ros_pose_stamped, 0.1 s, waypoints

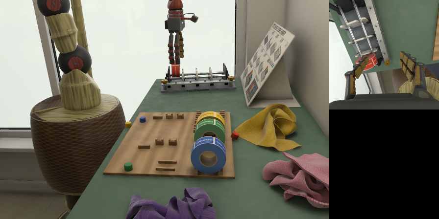R 401 234 156, -1 2 -100, -6 -100 -2, 100. Camera 690 -1101 450, -25 90 -36, 97 24 -7
pose: {position: {x: 0.4011, y: 0.2338, z: 0.1562}, orientation: {x: -1.000, y: 0.029, z: 0.003, w: 0.010}}
gripper: {position: 0.1000}

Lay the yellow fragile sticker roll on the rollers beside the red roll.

pose: {position: {x: 0.4278, y: 0.1523, z: 0.1569}, orientation: {x: -0.989, y: 0.146, z: 0.000, w: 0.005}}
